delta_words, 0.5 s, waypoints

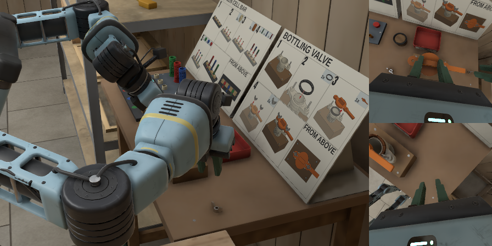R 46 594 885, 12 94 31, 93 0 -37, 26. L -28 551 1054, 64 74 20, 31 -1 -95, 35. Base. Camera 691, -1 48 88, 100 2 0

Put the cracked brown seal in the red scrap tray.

R left 6 up 4 away 16 tipaway 2 tipright 1 open 41 L left 60 up 10 away 100 tipaway 0 close 34 B500500500
